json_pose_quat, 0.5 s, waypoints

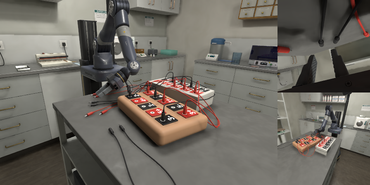R 468 -256 894, -18 -83 -53, 98 -22 1, 31. Base. Camera 1148 -602 1170, -70 63 -34, 66 75 2
{"arm": {"position": [0.468, -0.256, 0.894], "rotation": [0.308, 0.683, 0.545, -0.376], "gripper": 0.031}, "base": [0.000, 0.000, 0.000]}

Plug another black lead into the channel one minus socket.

{"arm": {"position": [0.463, -0.278, 0.866], "rotation": [0.298, 0.696, 0.529, -0.384]}}
